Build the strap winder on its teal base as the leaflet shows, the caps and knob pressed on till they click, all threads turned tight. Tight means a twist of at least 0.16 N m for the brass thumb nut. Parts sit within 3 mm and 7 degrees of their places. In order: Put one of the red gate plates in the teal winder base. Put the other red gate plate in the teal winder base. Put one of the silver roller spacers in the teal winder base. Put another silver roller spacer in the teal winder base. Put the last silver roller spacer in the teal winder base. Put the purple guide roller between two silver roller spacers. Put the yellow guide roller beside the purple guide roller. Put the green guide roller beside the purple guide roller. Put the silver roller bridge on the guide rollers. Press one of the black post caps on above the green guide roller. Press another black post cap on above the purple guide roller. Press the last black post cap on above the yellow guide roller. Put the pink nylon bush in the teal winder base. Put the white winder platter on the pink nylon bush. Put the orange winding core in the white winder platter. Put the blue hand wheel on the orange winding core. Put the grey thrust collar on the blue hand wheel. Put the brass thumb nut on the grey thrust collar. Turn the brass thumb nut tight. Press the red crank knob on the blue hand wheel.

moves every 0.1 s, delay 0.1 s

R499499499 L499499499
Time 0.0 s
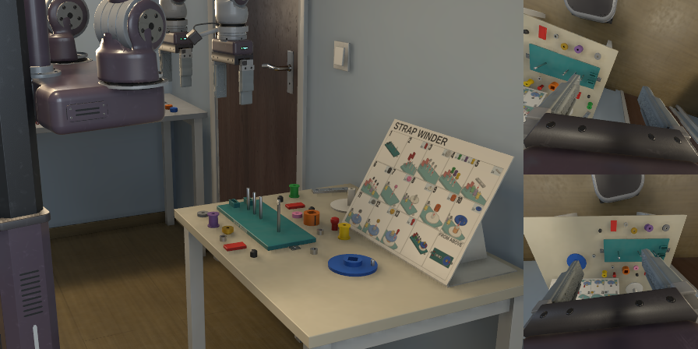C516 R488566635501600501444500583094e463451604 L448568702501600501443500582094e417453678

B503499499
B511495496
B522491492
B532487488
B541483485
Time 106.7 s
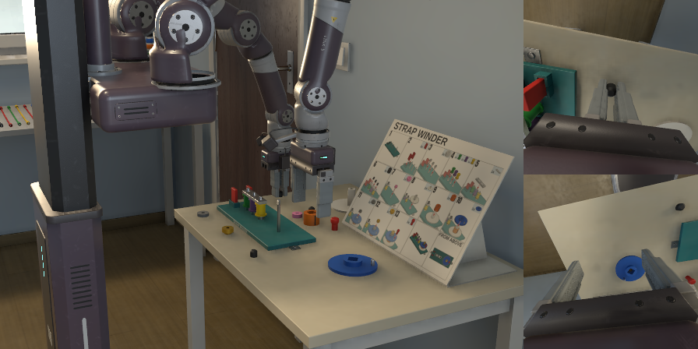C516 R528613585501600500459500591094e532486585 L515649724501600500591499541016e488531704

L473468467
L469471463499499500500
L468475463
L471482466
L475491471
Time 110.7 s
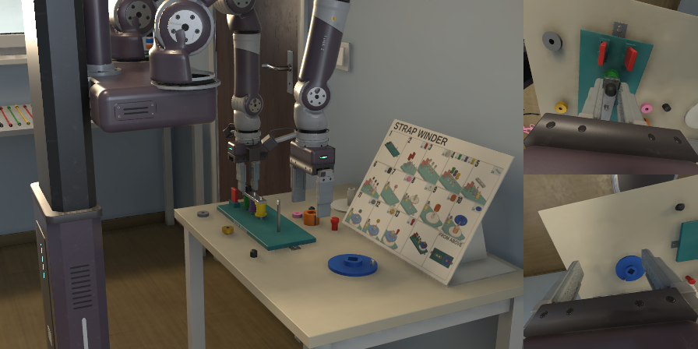C516 R528613585501600500459500591094e532486585 L494639699501600501590499543026e485512694

L499496500
L499489500
Re499500500 L507483500500500500513e510484502
L519480501
L528486501
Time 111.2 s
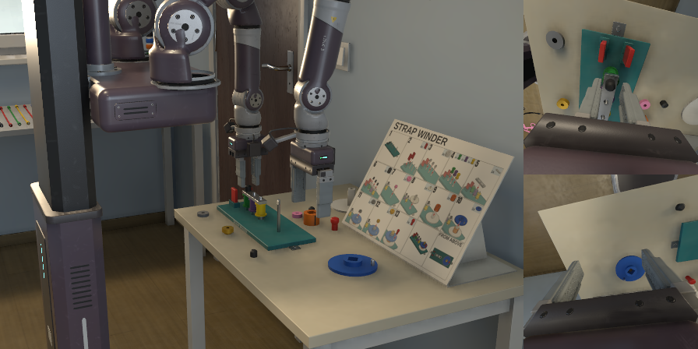C516 R528613585501600500459500591094e531486585 L495634699501600501590499543039e487508694

L532497501
L533503502500501500500
L534506502500501500500
L543511502
L551516502500500500500
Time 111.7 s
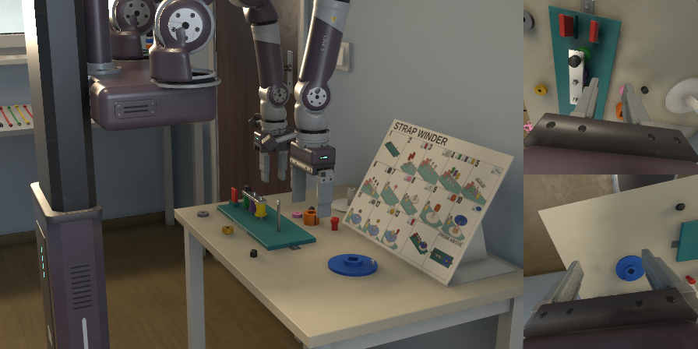C516 R528613585501600500459500591094e531486585 L515633700500600500591500542039e496512690

L548518502e521532496
Re500500500 L539518501e520529499
L524517501
L512513500
L504507500
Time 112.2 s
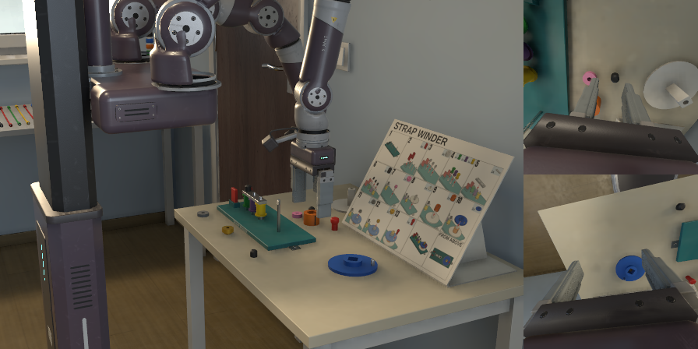C516 R529613585501600500459500591094e531486585 L536642701499600500591501542039e503525688

L500502500
hold
hold
hold
hold
L499499501
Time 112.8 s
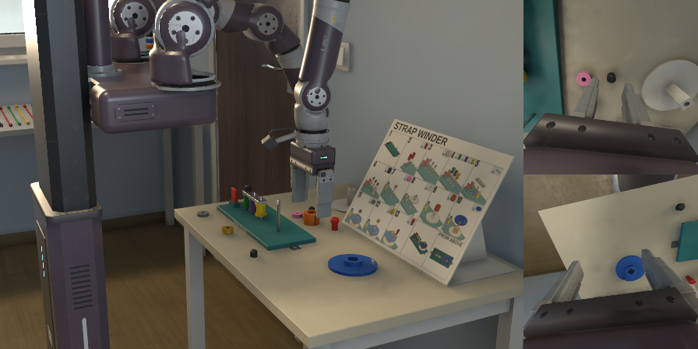C516 R529613585501600500459500591094e531486585 L537644701500600500591500542039e502528688

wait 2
L499499500
hold
L499500500
L499505500
L499512500
L499518500
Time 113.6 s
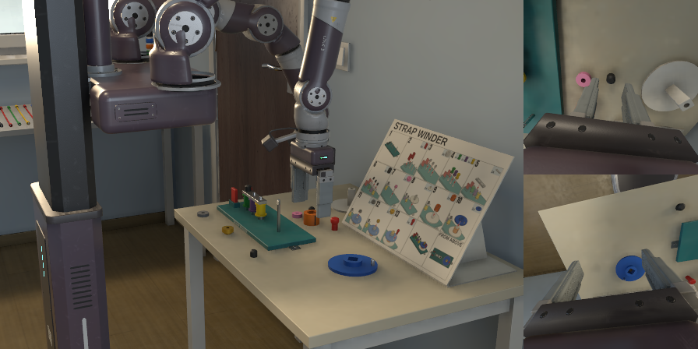C516 R528613585501600500459500591094e531486585 L537646701500600500591500542039e502531688

L499520500
L499516500
L499510500500500500461
L499504500
hold
